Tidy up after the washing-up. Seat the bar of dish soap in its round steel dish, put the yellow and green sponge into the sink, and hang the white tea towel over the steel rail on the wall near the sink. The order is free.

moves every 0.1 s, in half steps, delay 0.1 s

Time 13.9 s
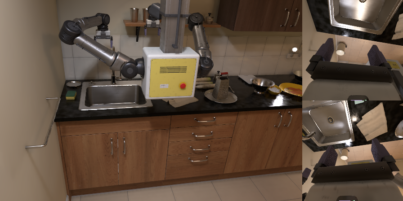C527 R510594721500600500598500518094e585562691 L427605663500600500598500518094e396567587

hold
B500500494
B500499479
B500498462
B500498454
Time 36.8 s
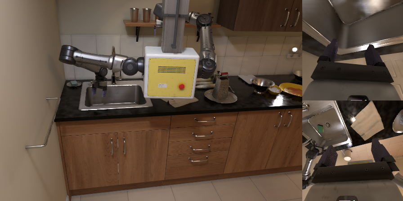C527 R529594723500600500600500505094e599562683 L416695656491598480591500458075e384605607

B502487495
B504473489
B506459483
B508449479
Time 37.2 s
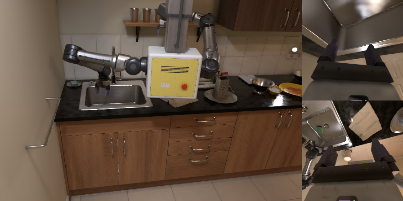C527 R542594725500600500600500502094e611562683 L427695661490598480590500456075e395605614

B509443477
B511442477
B512446478
B510454481
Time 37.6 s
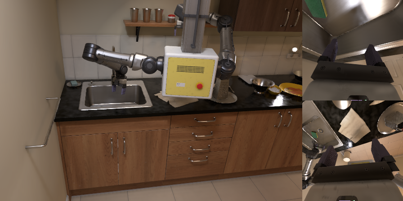C527 R577594730500600500600500495094e642562683 L458695674489598481586500450075e421605629

B507466486
B505480492
hold
hold
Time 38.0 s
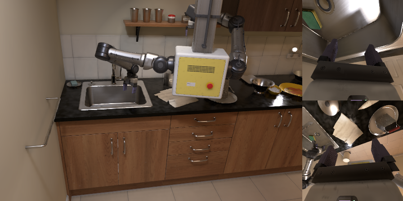C527 R590594732500600500600500492094e655562683 L470695679488598481585500447075e432605635

hold
hold
hold
hold
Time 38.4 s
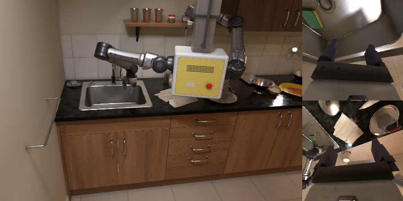C527 R590594731500600500600500492094e654562683 L469695679488598481585500447075e432605635

hold
hold
hold
hold
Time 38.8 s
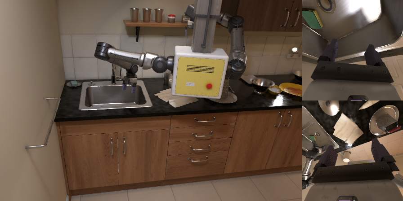C527 R590594731500600500600500492094e654562683 L469695679488598481585500447075e432605635

R499516488500506500481 L517506517500506498500
R498534474500510500500 L534512532502510494500
R500546466500514500500 L546518537503510492500e506692464
R500554462500516500500 L553520546505512492500
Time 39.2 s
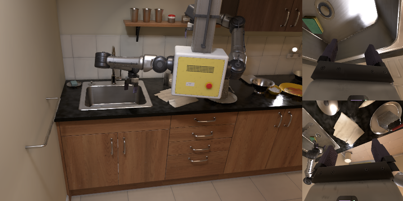C527 R589602726500600500599500484083e657562682 L477698685492598483581497442075e431630630

R499560458500518500500 L560522556505516492500
R499570454500520500500 L572522563507518492500e549616549
R501580448500522500500e520504495 L582520563507520492500
R504586446500522500500e518504497 L590516562507520490500e558576570
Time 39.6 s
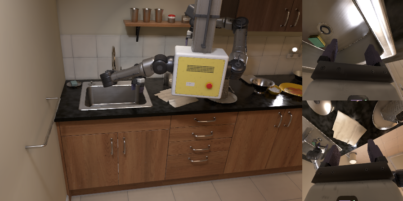C527 R589618715501600501595500469075e663563682 L493702699496599488572495431075e442658639

R504588446500522500500e514508503 L592512560507520490500e553552572
R505594448500522500500e510514507 L593508556509520491500e558544570
R507594450500522500500e505516508 L595506550509518493500e553530572
R511596453500520500500e501518510 L599502545507518492500e555524572
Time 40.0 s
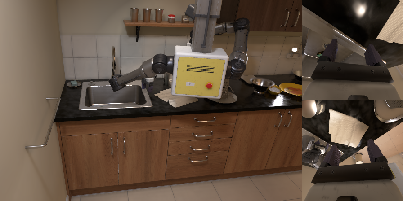C527 R591638704501600501588499453075e665566683 L514704710500600494561495421075e454668654

R511596457500520500500e497520514 L599496543507518492500e562526566
R513598459500518500500e491524517 L600492539507516492500e558514566
R515598459500518500500e489526519 L602490533507514492500e560506564
R516598463500518500500e485528521 L600486529506514494500
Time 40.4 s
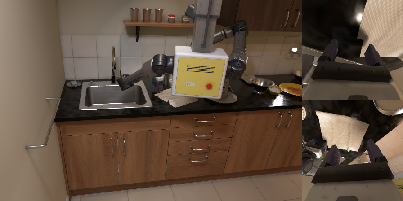C527 R593657696501600501582499443075e663571686 L533702717505600497552495415075e467671669

R516600465500516500500e480536525 L603484525506514494500e568506559
R518600465502516500500 L603484523506514494500e564492560
R516600465502516500500 L601482525506514494500e568492557
R516596467500514500500 L599482524506514494500
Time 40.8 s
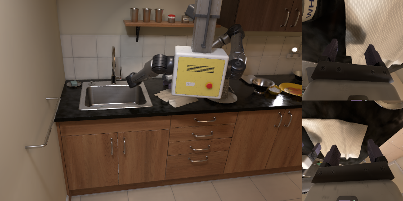C527 R597681688502600501574500432075e658579692 L558698723509600502541498409075e482671681

R516590467500514500500e506588530 L595484520506512494500
R514574473500512500500e518588525 L577488515504510496500
R509556479500510500500e519572517 L557490512504508496500
R505530490e512544507 L530494508
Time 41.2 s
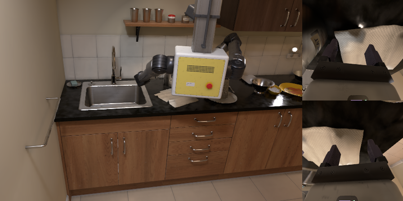C527 R600695682502600501568500427075e660596697 L572696726511599504535500406075e496671688

Re506516502
R500500500 L500500500
hold
R500504500 L500504500
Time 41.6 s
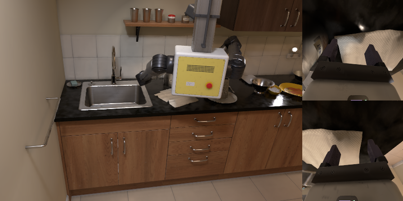C527 R600696682502600501568500427075e660599698 L573696726512599504535500406075e497671689

R500522502e506532502 L500522502
R502542502e516560505 L498544502
R502550500e514564505 L498552500
R500546500e512560503 L500546500
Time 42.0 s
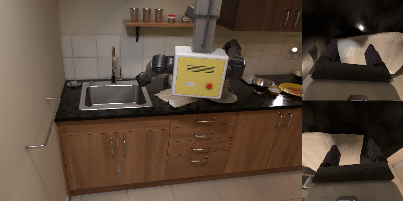C527 R600704682502600501568500427075e663608698 L573703727512599504535500406075e497673687

R500544502e514564501 L500542502
R500536502e510550497 L500536502
R500524500e504524500 L500524498
R502518498
